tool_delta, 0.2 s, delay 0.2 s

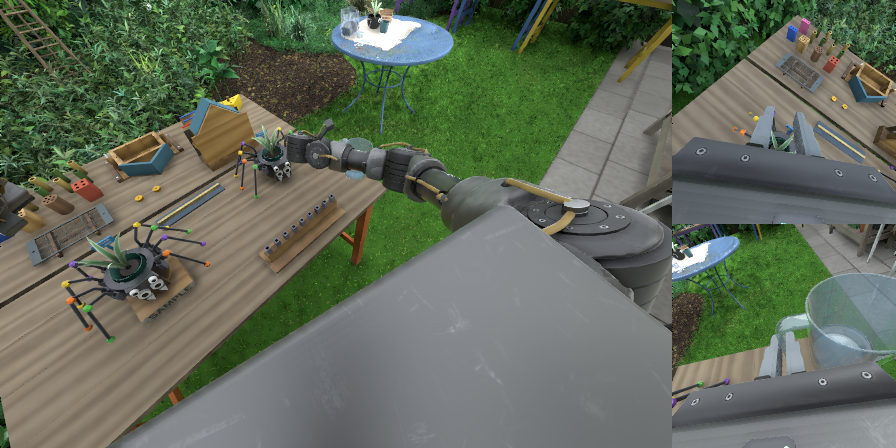R 21 532 669, 62 48 63, 71 0 -70, 7. L -621 349 221, -69 69 20, 28 0 96, 28. Base. Camera 716, 0 84 54, 100 0 0

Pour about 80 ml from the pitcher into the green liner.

R529501481500501500498 L500500500 B500500500
